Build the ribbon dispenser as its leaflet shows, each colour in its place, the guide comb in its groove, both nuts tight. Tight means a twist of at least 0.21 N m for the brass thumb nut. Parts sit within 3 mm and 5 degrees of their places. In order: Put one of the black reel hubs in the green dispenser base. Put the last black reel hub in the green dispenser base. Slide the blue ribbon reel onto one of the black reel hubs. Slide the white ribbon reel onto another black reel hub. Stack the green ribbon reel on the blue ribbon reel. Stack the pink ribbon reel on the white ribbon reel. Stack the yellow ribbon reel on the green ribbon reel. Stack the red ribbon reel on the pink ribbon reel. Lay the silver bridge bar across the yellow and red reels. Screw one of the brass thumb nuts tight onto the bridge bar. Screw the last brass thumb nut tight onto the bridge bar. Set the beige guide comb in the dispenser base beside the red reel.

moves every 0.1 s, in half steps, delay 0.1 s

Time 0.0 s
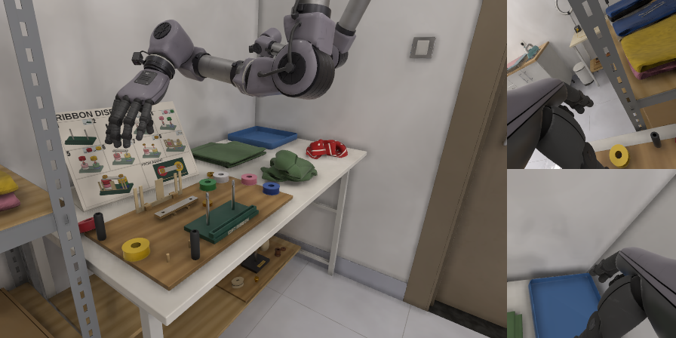C521 R511531617494600504484495599096t515488623i526605624m505606625r484606622l460602603e573499532 L440542405487599500530504595096t515512623i526395624m505394625r484394622l460398603e526508392

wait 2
Lr501511501l500502501
Lr504542494l505524507
Lr505563467l511553495
Lr503551447l512560467
Lr501522457l507538454
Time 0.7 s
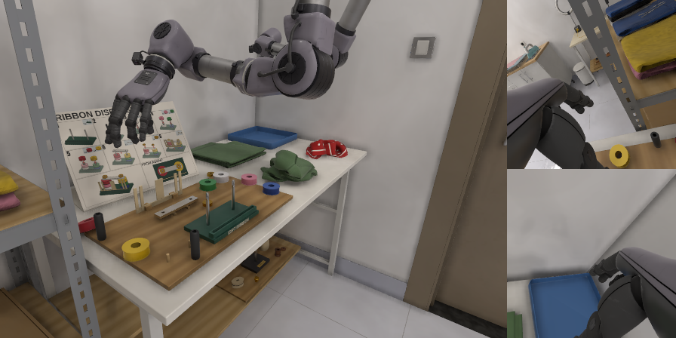C521 R511531617494600504484495599096t515488623i526605624m505606625r484606622l460602603e573499532 L440542405487599500530504595096t515512623i526395624m505394625r489450603l469439606e526508392

Lr500504479l502510466
Lr500501493l499499485
Lr500500495l500499494
R501498487497496503500t500503501i500497501m500496500r500496500l501497501 L491496505501498504500t500497501i500503501m500504500l500500496
